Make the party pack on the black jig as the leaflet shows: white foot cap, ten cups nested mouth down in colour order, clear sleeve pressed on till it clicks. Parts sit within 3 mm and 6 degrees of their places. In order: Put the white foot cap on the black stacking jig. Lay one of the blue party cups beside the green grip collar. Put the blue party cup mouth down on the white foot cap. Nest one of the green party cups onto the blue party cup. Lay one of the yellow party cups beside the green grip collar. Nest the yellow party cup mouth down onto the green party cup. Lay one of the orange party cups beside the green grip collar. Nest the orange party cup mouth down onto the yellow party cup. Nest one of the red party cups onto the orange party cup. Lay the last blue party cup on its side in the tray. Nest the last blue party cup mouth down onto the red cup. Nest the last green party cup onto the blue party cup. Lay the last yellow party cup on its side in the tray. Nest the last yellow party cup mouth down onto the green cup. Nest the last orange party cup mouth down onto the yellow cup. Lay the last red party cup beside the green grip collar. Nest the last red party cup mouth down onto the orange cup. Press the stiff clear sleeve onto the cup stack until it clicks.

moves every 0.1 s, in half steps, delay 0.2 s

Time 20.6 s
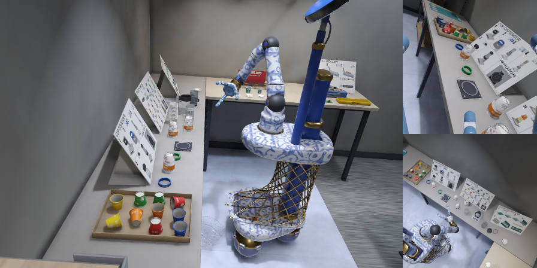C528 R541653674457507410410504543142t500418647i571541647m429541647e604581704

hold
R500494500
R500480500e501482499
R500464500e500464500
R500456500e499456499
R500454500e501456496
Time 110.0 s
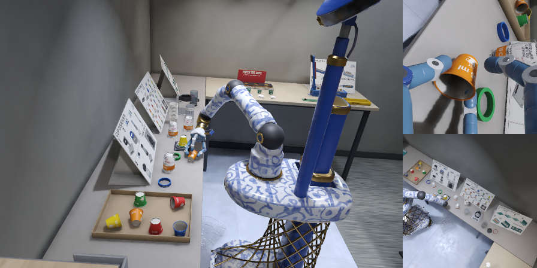C528 R500707598476546415410456501048t500466646i525514645m471517647e548619607

Rt500497500i503502500m497502500
hold
Ri504502501m499500500
Rt500499500i504503501m499500500
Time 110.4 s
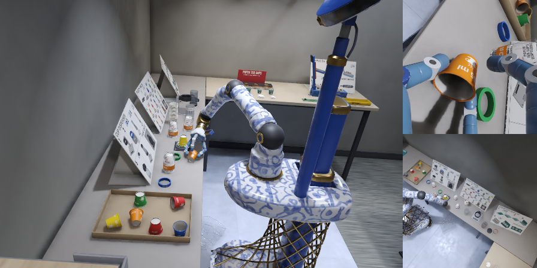C528 R500707598476546415410456501055t500463647i528516645m468519647e548619606

R500498497506500497500
R499498496513500496500
R497496492524500493500
R497494489535500490500i501501500
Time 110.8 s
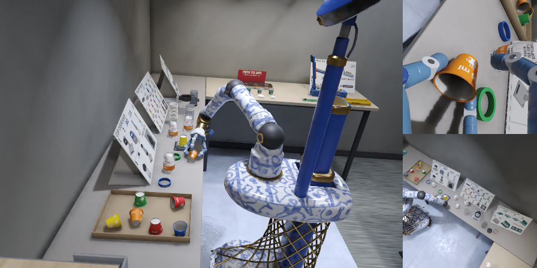C528 R500707598477549416410457500059t500462647i532518646m467519647e547616605

R494494486544500487500
R493496484550500487500
R493498482552500484500
R494500483552500484500
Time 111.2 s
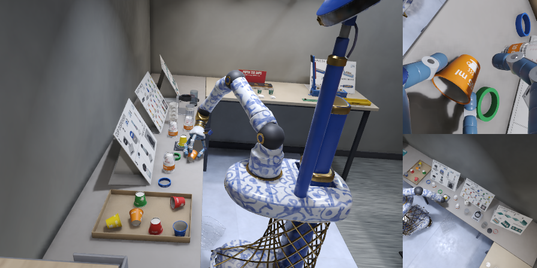C528 R499707595481572433407466489060t500462647i533519646m467519647e544598594

R493502484552498484500t500503499i497498499m504497499
R493506484554498486500t500501500i499499500m501499500
R493508484554500486500t500503500i497498500m503498499
R494510486552502484500t500499501i501500501m499501501
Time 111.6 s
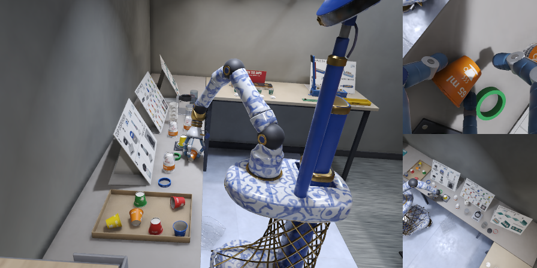C528 R498709593491594467404483479057t500463646i532519646m469518646e538584576

R494510489548500486500t500499500m499501500
R494510492541500487500t500503500i499499500m502499500
R496508493530500490500t500505500i496498500m504497500
R499506496518500493500t500505500
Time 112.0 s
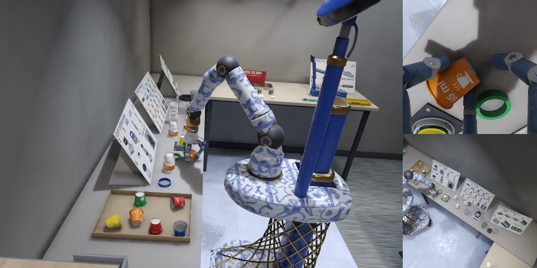C528 R498711591500600503403501476057t500463647i532518647m469518647e528580556

R499504499510500496500t500505500i496498500m504498500
R500502500504500499500t500500499i496498500m499500500
Rt500499500i496498500m499500500
Rt500503499i498499499m504497499
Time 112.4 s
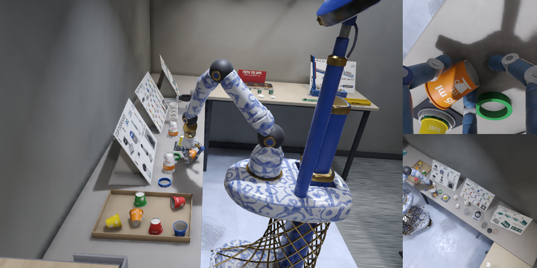C528 R498712591504599514403508477048t500468647i527516646m472517647e524581549

Ri499499499
hold
Rt500504499
hold
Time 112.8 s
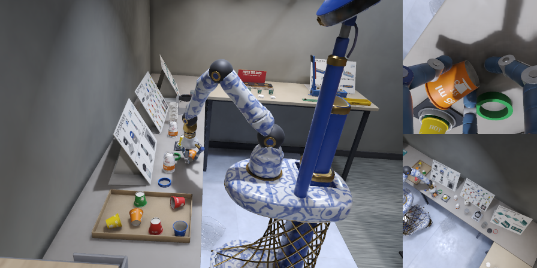C528 R498713591504599515403508477045t500469646i524514646m473517647e524581549

R500498500m503497499
R500494500
R500486497e504492487
R500470497
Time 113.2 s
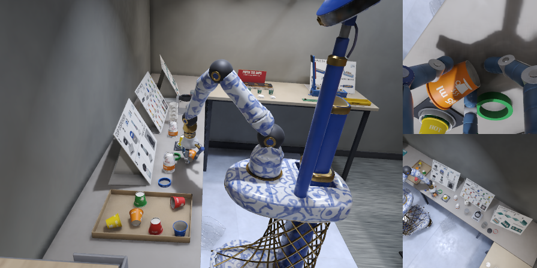C528 R498712591504599515403508477044t500470646i524514645m473517647e524581549

R500454497
R501446501496506501500
R500444506489510506500
R497454514482518513500
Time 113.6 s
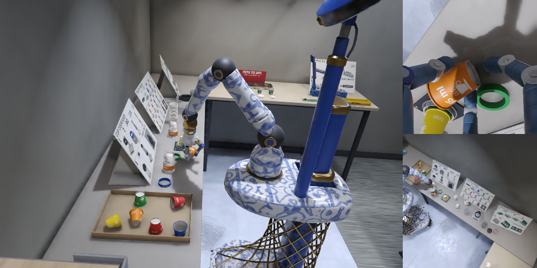C528 R498703590504599514403507478043t500470646i524514645m474516646e529576546

R496466521475524517500
R496476524469528523500t500502500m502496499
R496484527465530527500
R496486527465528530500
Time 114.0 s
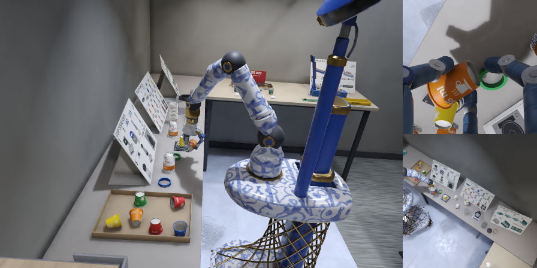C528 R497696593495600499400495492043t500470646i524514645m474516646e538572555

R497488525465528533500
R499490524465528535500
R500492523465528535500
R500494523466526537500
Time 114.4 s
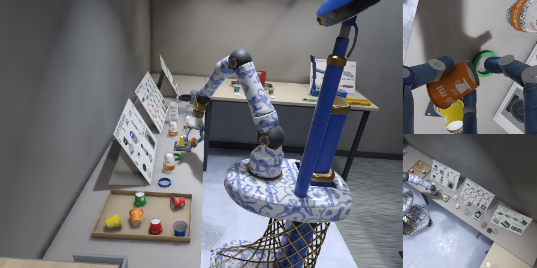C528 R495692598467591476407472521043t500470647i524514645m473515646e547574570

R501496521469526540500
R501496521472528540500
R501494521473528541500e535532555
R500496520475530542500
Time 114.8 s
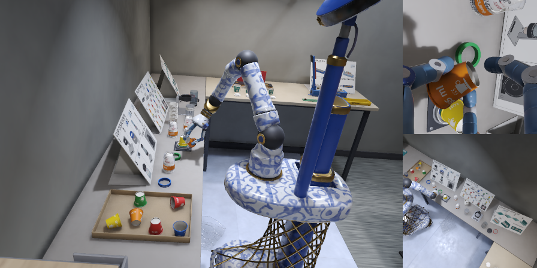C528 R494690602442574467421458544043t500470647i524514645m473515646e556579583

R499496518477530542500
R500496517479530544500
R499496516479530544500
R497498514480532542500
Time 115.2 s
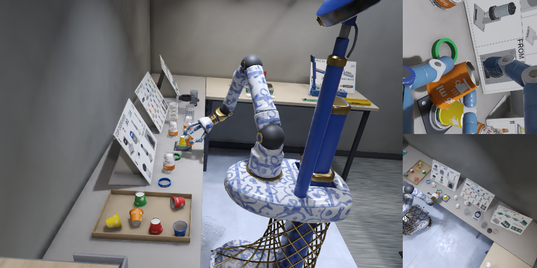C528 R493688607416546472448447568043t500470647i524514645m473515646e564587594

R499498513482532541500
R500498514484532538500
R500498511487528533500
R501498507492520523500t500503499i499500500
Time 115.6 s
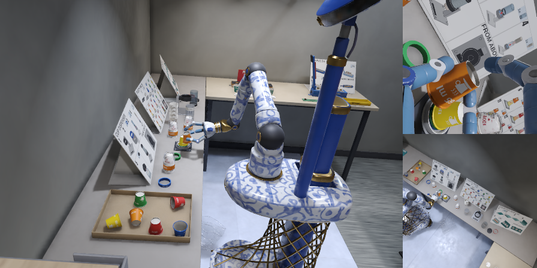C528 R492686611401512492487448584043t500470647i524514645m473515646e571599604

R501498504494512514500
R501500501
R500502500499502501500
hold
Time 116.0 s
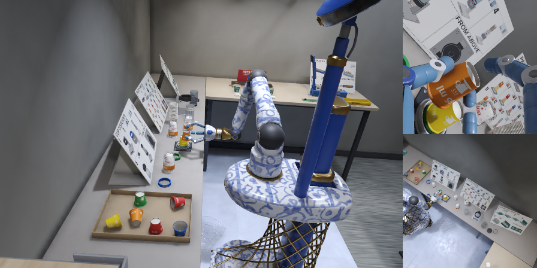C528 R492685613400500502501451587042t500471646i524514645m473515646e573606608

hold
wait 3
R500498497
hold
hold
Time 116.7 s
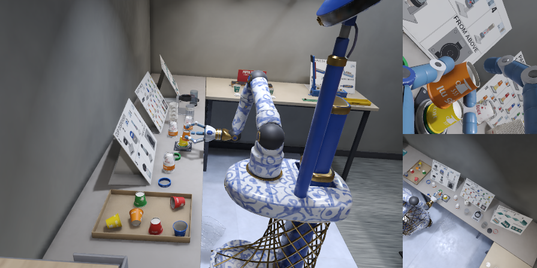C528 R492685612400500502502452588042t500471646i524514645m473515646e573606608

hold
R497500508
R494500520503500500500
R490500535504500499500
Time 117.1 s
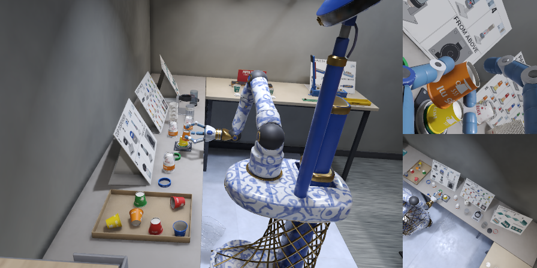C528 R492685613400500502502452587042t500471646i524514645m473515646e573606608

R486498548504500499500m503498499
R484502552504500499500
R487510549504500499500
R491522534
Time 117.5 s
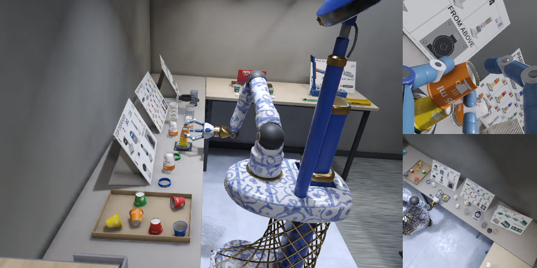C528 R488686624400501502501448586042t500471646i524514645m474516646e572607608

R496534518503502500500
R497540508
R499542501
R500538500
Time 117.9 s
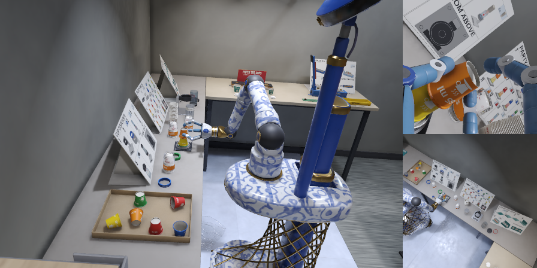C528 R488692628400501502501447585042t500471646i524514645m474516646e570614611

R500530500m502498500
R501518499t500501500m501499500
R500510500t500499500m499500500
Rt500498500i501501500
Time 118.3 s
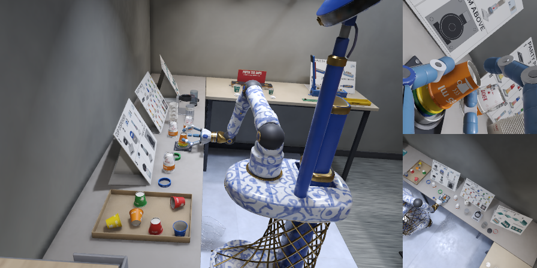C528 R488699628400501502502447585042t500471646i524514645m474517647e570620613

Rt500498500i502501500m498500500
Rt500498500i503502500m498500500
Rt500496500i504502500m496501500
Rt500497500
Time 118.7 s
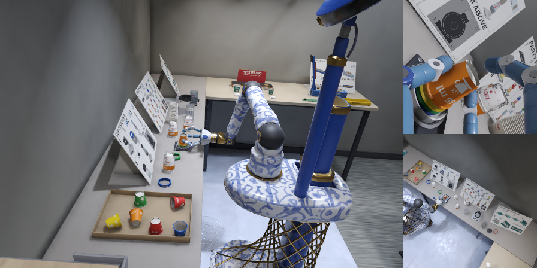C528 R487699628400501502502447585047t500468647i525515645m472517647e570621613

Ri503502501m499501500
Rt500499500i503501501
R500494500i503501501
R500486500m500499500
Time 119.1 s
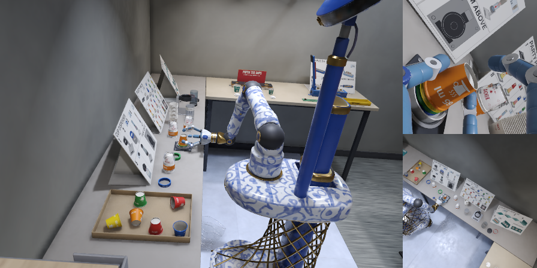C528 R487699628400501502502447585054t500465647i529517646m469518647e570621613

R497470494499500499500i501501500
R494454489499498496500t500501500i499500500m501499500
R484446467497494489500t500503499i496498499m504498499
R473446445494490483500t500501500i499499500m501499500
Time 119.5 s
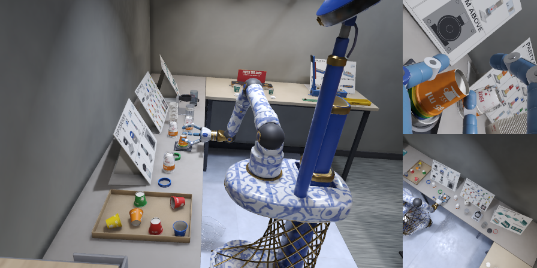C528 R487693627400503502500448585055t500465647i531518647m469518647e570614611

R462452419492486475500
R456462400490482467500e469404435
R458472387492482463500
R459478383493484465500
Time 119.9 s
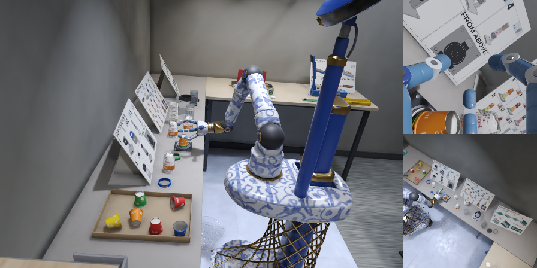C528 R479684610403521492483454587052t500466646i529517646m471517647e564594600

R458482381493486465500
R459486380494488463500
R462488380496490465500
R466490378496492467500e482456425
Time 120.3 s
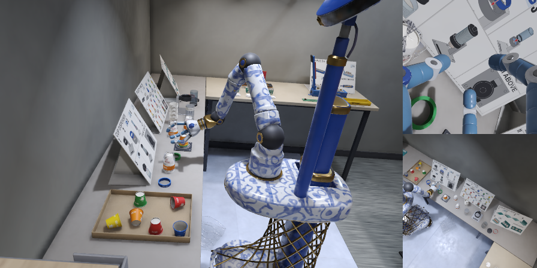C528 R471681583413546480463467587052t500466647i529517646m471517647e556577581

R469494376496496467500e484464428
R475496376497500469500e483472429
R480498373496502470500
R487502371497504472500
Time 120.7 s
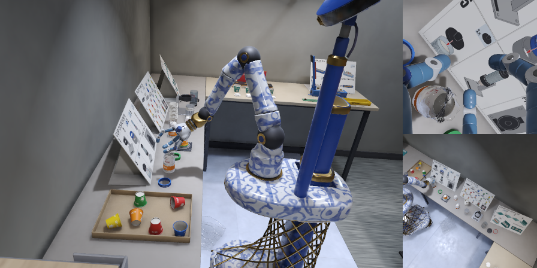C528 R465680556427565476453479586052t500466647i529517646m471517647e552569565

R496506374497506472500
R503508373497506472500
R510510371497508472500
R516514374496510473500
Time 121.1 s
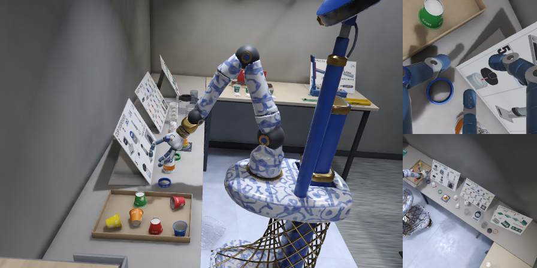C528 R465682524444580478454493589052t500466647i529517646m471517647e547566550

R523514373497510475500
R524514374497510475500
R527512374499510476500e473512450
R528512376497512477500e472516452
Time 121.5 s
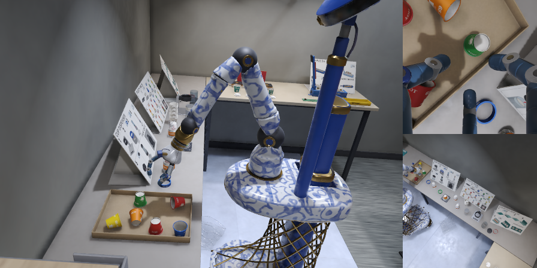C528 R471685497460589481462503592052t500466647i529517646m471517647e542566535

R527510388499512482500e475516452
R526508404499508484500e479516456
R520504432499506487500
R514502458499504493500
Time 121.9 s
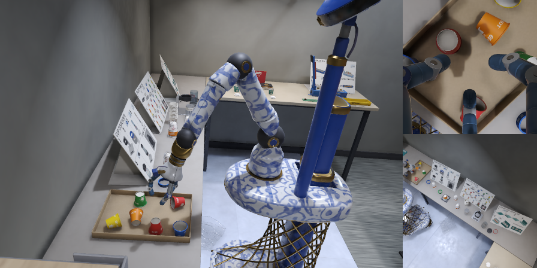C528 R477688474471594483470508595052t500466647i529517646m471517647e537570524

R508500480
hold
hold
hold
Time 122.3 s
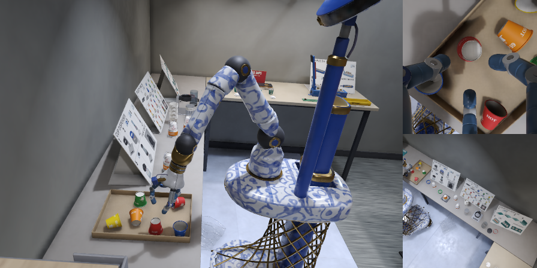C528 R478688470472595483471508595052t500466647i529517646m471517647e536571522

R497510500
R493522499
R489538497
R486552497
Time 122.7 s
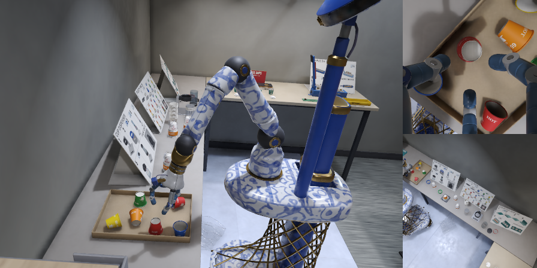C528 R477690470472595483471509595052t500466647i529517646m471517647e534572521

R484558493
R483558492500500500500
R487548493
R490536496t500503500i498499500m502499500
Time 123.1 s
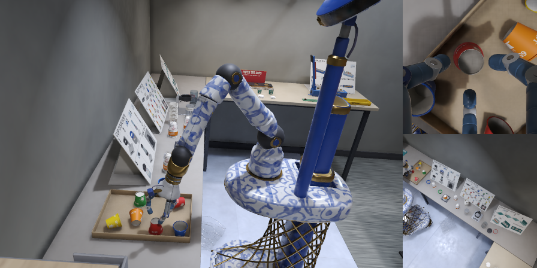C528 R474704469473595483471509595052t500466647i529517646m471517647e527579515

R494520497t500508500i493496500m507496500
R497510497t500501500i498499500m502499500
Rt500503499i496498499m504498499
Rt500504500i497498500m503498500
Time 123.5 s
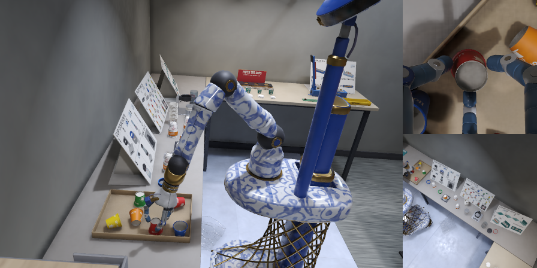C528 R472708468473595483471509595042t500471647i525514647m475514647e524582511

Rt500504500i496498500m504498500
Rt500499500i499500500m501500500
R500500500t500501499i497498499m503498499
hold
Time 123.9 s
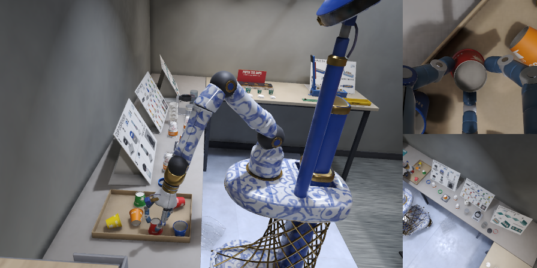C528 R472708468472595483471509595041t500471647i524514647m476514647e524582511

Rt500504499i496498499m504498499
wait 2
R500494500
R501484501
R504470504
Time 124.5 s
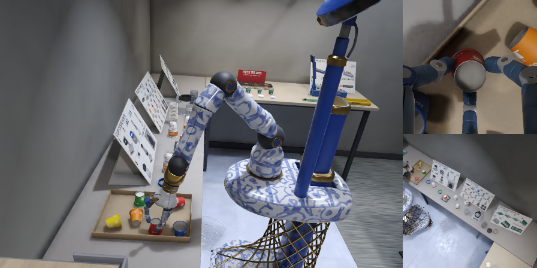C528 R472708468472595483471509595039t500472646i524514647m476514647e524582511

R504456507
R503444520501502501500e530466530
R500442537501506504500
R497450562501510507500
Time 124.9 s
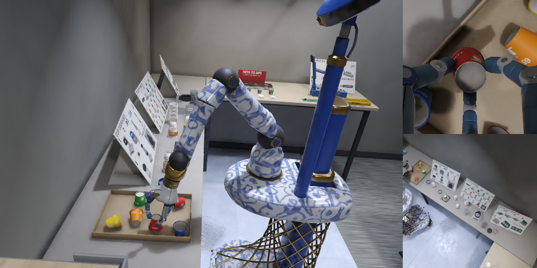C528 R473700469472595483471508595038t500472646i524514647m477513647e528577517

R489460588503514511500
R487470606504518513500
R489474613503520514500
R489476616501520513500
